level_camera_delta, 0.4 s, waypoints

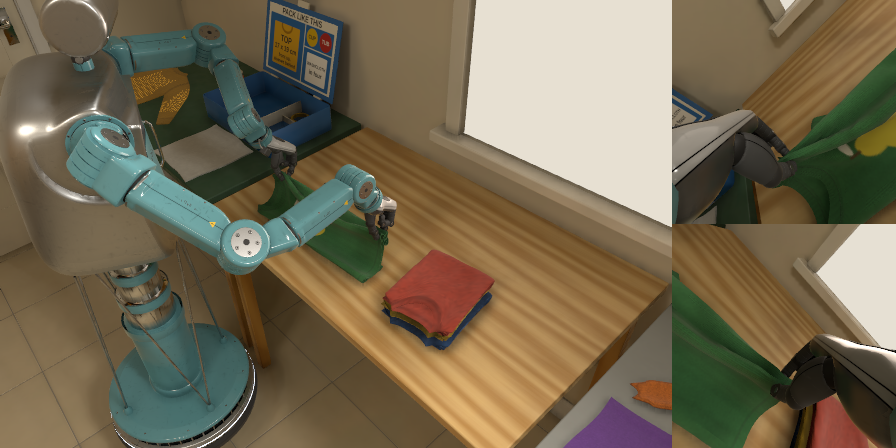R 44 894 1027, -7 100 -7, 72 10 68, 0, tips 16 39 123, 16 57 124, 6 45 63. L -208 893 1297, -8 99 -7, -74 -11 -67, 0, tips 15 -38 122, 16 -58 124, 6 -45 63. Base. Camera 989, -4 64 77, 100 7 0

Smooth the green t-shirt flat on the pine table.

R503495503500501501501t501505498i501494498m500500500 L506491505t500497499i500503499m500501501
